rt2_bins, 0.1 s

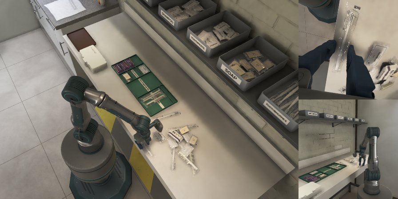R 303 -261 12, 10 0 -99, 99 1 10, 34. Base. Camera -61 -843 1422, 32 49 -81, 84 -55 0

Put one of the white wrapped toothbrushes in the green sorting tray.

0 123 128 128 128 121 128 159 128 128 128
